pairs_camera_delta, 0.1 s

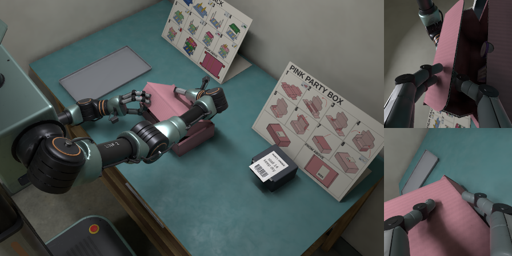R -35 -128 1535, -49 -15 86, 79 33 51, 54, tips 0 -30 144, 12 30 146, -12 52 146. L -164 -92 1469, 99 -10 -12, 16 65 74, 11, tips 0 8 143, 12 -16 148, -12 -25 149. Base. Camera 1231, 0 -62 -79

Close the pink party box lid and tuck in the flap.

R: position x=-6 y=+4 z=+3 rotation rx=-0.7 ry=-0.8 rz=+0.4 grip=+7 thumb thumb_x=+0 thumb_y=-8 thumb_z=+1 index index_x=+0 index_y=+7 index_z=+1 middle middle_x=+0 middle_y=-6 middle_z=+1 | L: position x=+1 y=+6 z=+3 rotation rx=-11.6 ry=-3.3 rz=+4.1 grip=+10 thumb thumb_x=+0 thumb_y=+16 thumb_z=+1 index index_x=+0 index_y=-5 index_z=+0 middle middle_x=+0 middle_y=+6 middle_z=-4 | base forward=+0 left=+0 turn_left=+0.0
